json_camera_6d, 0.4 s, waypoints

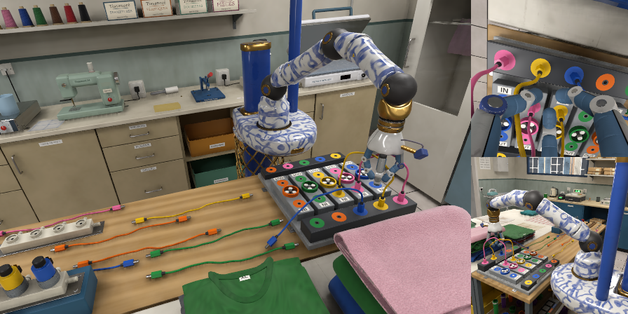R 401 58 784, 5 88 48, -100 4 3, 20, tips 0 -18 146, 15 8 146, -16 9 146. Base. Camera 612, -7 -87 -48
{"arm": {"position": [0.401, 0.058, 0.784], "rotation": [-0.007, 0.480, -0.877, -0.999, 0.041, 0.031], "gripper": 0.020, "thumb": [0.000, -0.018, 0.146], "index": [0.015, 0.008, 0.146], "middle": [-0.016, 0.009, 0.146]}, "base": [0.000, 0.000, 0.000]}

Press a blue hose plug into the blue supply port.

{"arm": {"position": [0.391, 0.033, 0.768], "rotation": [0.439, 0.418, -0.795, -0.899, 0.205, -0.388], "gripper": 0.035, "thumb": [0.000, -0.028, 0.146], "index": [0.021, 0.012, 0.146], "middle": [-0.021, 0.012, 0.146]}, "base": [0.000, 0.001, 0.000]}
